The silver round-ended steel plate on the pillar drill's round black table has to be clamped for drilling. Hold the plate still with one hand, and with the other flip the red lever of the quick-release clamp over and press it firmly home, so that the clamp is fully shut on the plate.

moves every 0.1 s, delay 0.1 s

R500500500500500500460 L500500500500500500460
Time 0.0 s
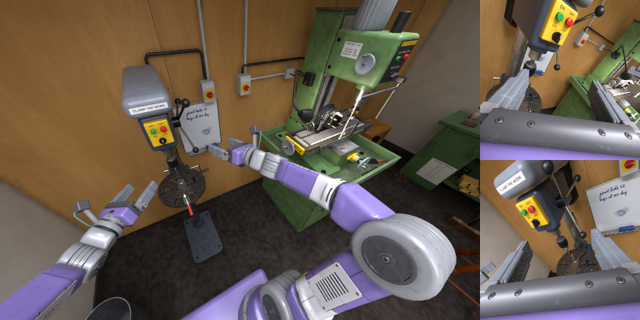C544 R482597370424514564565526571094e560568269 L418612333513507599595471490094e428568214

R499504500500499500460 L499503502500500501460
R497512500500498499460 L498507506499501501460
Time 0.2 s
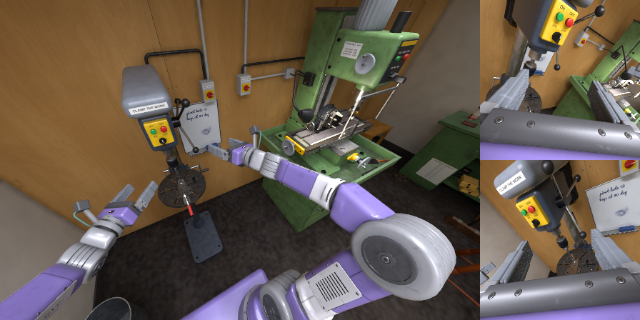C544 R482597370424514564565526572094e560568269 L418612333513507599595471490094e428568214

R493526500501496497500 L496515513497502502500
R488540501501493496500 L494525520495503504500
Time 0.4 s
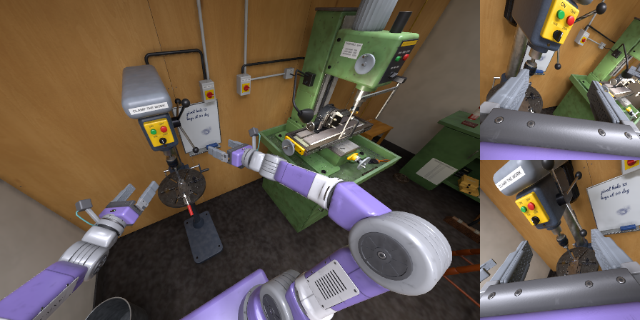C544 R480603370423516561563524574084e559568272 L417616336514509599595472489079e426569219

R485549501501491495460 L493531525495504505460
R485552501501491495460 L493532526494504505460
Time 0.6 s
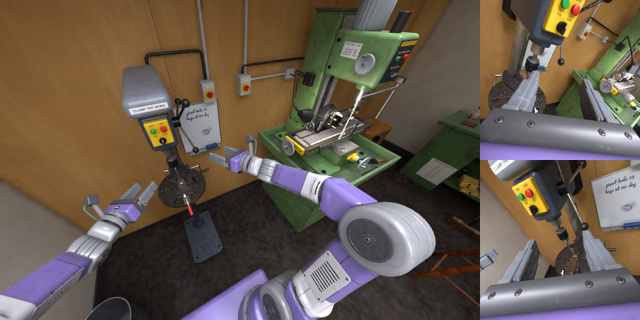C544 R477613370419518556559521578055e556568279 L416622341517514598596475487050e423570226

R486552500501491495460 L493532525494504505460
R486551498501491495460 L493531524495504505465
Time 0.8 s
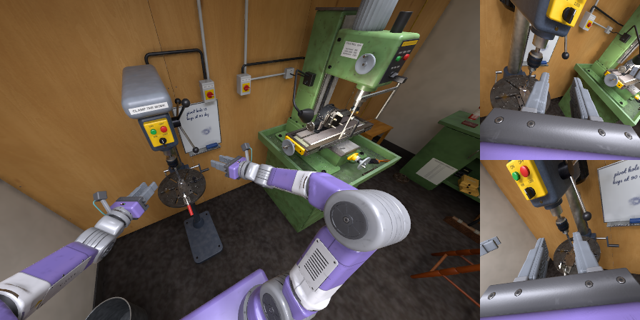C544 R475622370417520552556519581034e555569282 L415627345518518597596478486029e421571229

R486551499501491494500 L493532524495504505500
R485551500501491494500 L493532525494504505500
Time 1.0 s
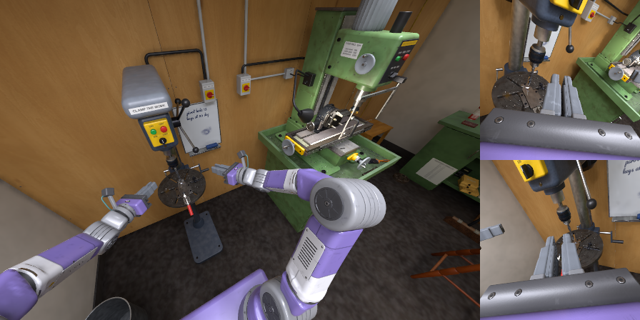C544 R472633370415523547551516585005e551570291 L413634351521522595597481483000e418574237

R485551500502491495500 L493532525494504505500
R485551499501491495500 L493532524494504504500
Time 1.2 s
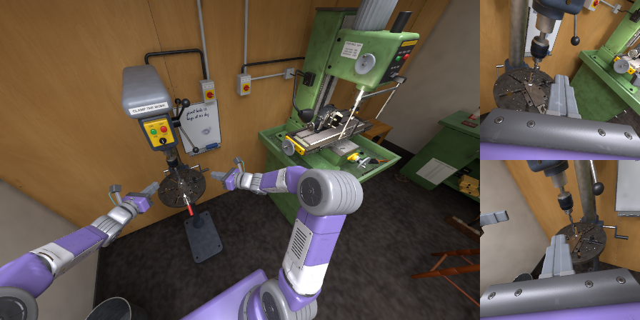C544 R468647370412527540544512589000e545575303 L411643358524528593597484480000e415579248

R485551499501491495500 L493532523494504505500
R485551499501491495500 L494531524495503505500
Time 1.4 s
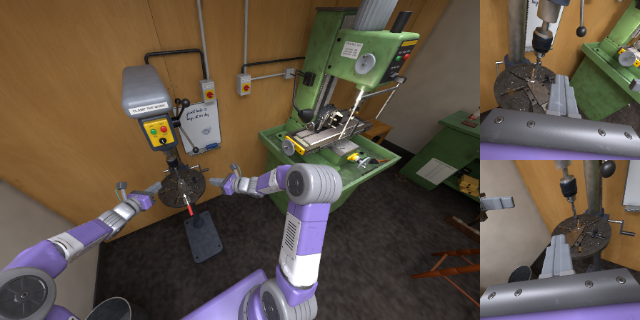C544 R465655370411529535540511591000e543578308 L410648361525532591597486478000e414581251

R485551499501491494500 L494531524495503505500
R485550500501491494500 L495532524494504505500
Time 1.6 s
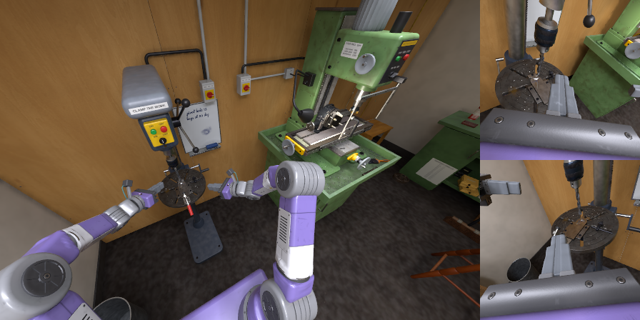C544 R461669369410533528532508594000e537587319 L409657368526537589596489476000e412588261

R485550499502491495500 L495532524494504505500
R485551499502491495500 L495532524495504505500
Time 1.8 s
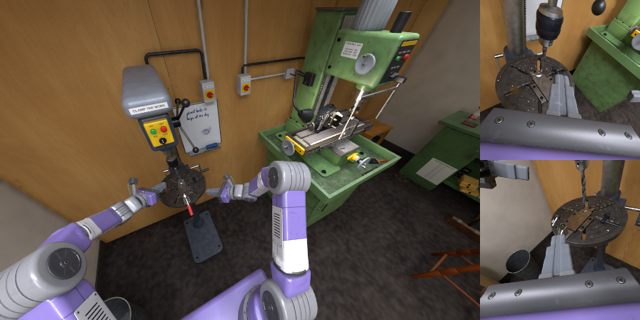C544 R458680369409536522526506596000e533594326 L408664373528543586596492473000e411593267

R484550499501491494500 L496532524495504505500
R483550500501491494500 L497533523494504505500
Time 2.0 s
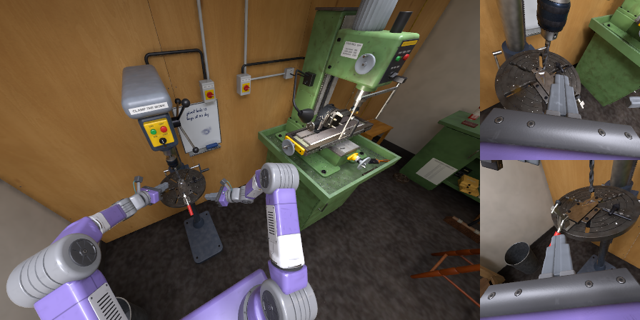C544 R454691369410540516519504598000e528602331 L407671379529547583595494470000e412599273

R481549500501492495500 L498533523494504505500
R480549499501492495500 L499533523495504505500
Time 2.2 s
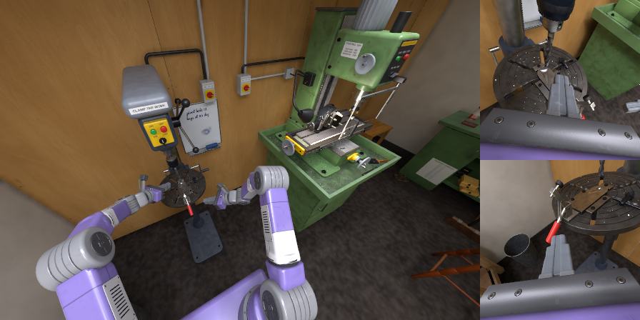C544 R450702369410543510513502599000e524610335 L406678384530552580594496467000e413606280

R479544499501492495500 L500531521495503504500
R480538499501493495500e475532506 L501528518495503504500
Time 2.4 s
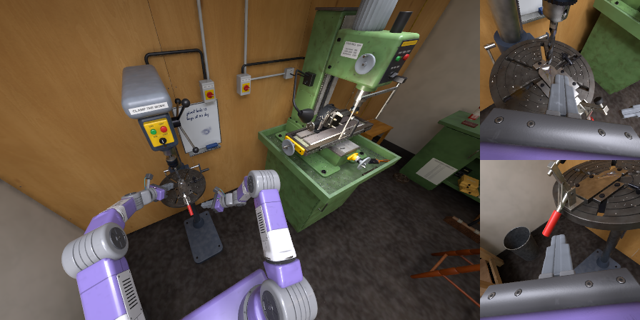C544 R446710369411546506508502600000e521614336 L406684387530555578594498465000e414610282

R483527499501494496500e478523502 L502521513497502503500
R487516499501496498500 L502514508498501502500
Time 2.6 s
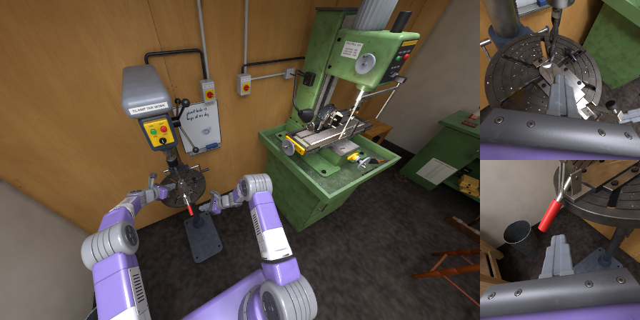C544 R441718368413549501501501600000e514624338 L407690391530559575593499463000e417619288

R493507500501499499500 L501506504
L501502501500500501500
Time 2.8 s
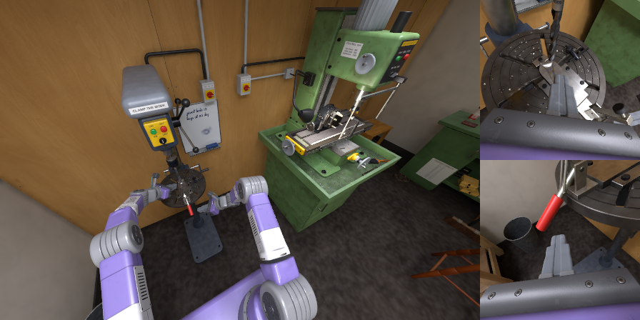C544 R440720369413550500500500600000e512625338 L407692392530560574593500463000e418620289

R500500500
hold
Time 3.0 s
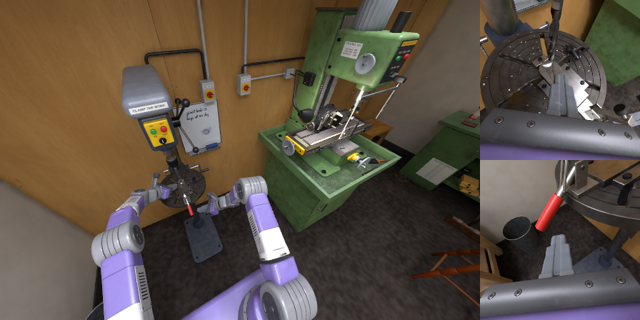C544 R440720369413550500500500600000e512626338 L407692392530560574593500463000e418621290

hold
R496503500 L502504504
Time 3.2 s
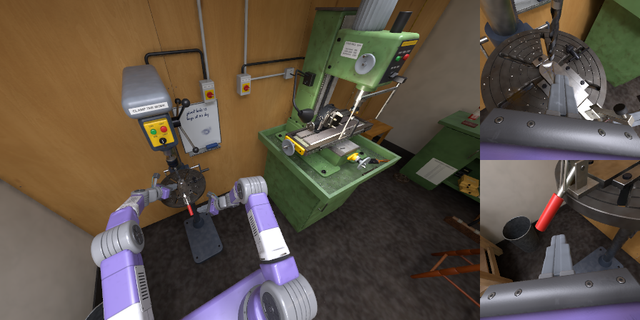C544 R440720369413550500500500600000e512626338 L407692392530560574593500463000e418621290

R491507500 L505510510500501500500
R483511500 L508517515
